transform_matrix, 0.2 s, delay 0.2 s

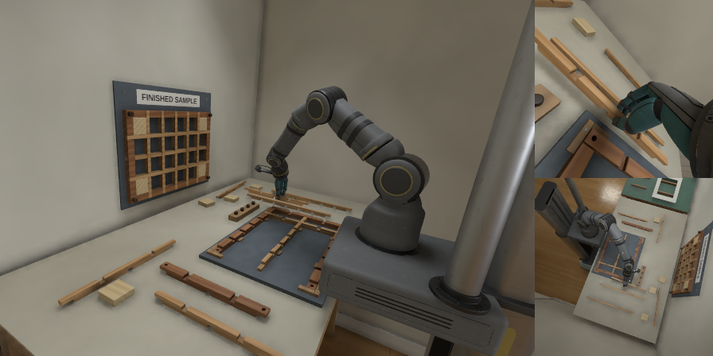R 472 -320 870, 1 0 -100, -4 -100 0, 7, tips 13 30 104, 19 50 105, 6 49 105. Base. Camera 101 663 1236, 39 -88 -27, -90 -43 9
matrix: 0.999 -0.041 0.009 0.472 -0.041 -0.999 0.001 -0.320 0.009 -0.001 -1.000 0.870; gripper: 0.007; thumb: 0.013 0.030 0.104; index: 0.019 0.050 0.105; middle: 0.006 0.049 0.105
base: 0.000 0.000 0.000

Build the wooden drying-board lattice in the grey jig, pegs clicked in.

matrix: 0.995 -0.097 0.003 0.395 -0.097 -0.995 -0.004 -0.234 0.003 0.003 -1.000 0.877; gripper: 0.000; thumb: 0.015 0.044 0.098; index: 0.018 0.042 0.102; middle: 0.005 0.042 0.101
